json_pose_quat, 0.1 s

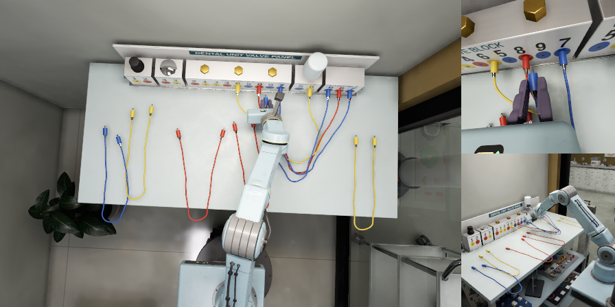R 777 -78 93, 77 7 -64, 8 -100 -2, 13. Base. Camera 494 35 1264, 9 1 -100, 5 -100 0
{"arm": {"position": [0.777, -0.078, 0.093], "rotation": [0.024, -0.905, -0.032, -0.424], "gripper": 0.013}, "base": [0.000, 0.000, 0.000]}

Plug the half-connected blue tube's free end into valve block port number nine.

{"arm": {"position": [0.788, -0.091, 0.067], "rotation": [0.011, -0.903, -0.005, -0.428], "gripper": 0.000}}
